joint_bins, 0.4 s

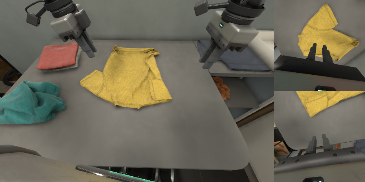R joints 130 33 -126 100 -55 72 -50, 437 -144 944, -1 8 -100, 98 19 0, 21. L joints 129 59 -122 108 -62 74 142, 424 233 943, 5 -25 -97, 98 19 0, 21. Torso joints 306. Base. Head 11 53. Camera 113 13 1171, 60 12 -79, 19 -98 0

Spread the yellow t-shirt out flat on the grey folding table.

128 129 128 129 128 128 128 48 129 128 128 129 128 129 129 48 128 136 128 158 128 128
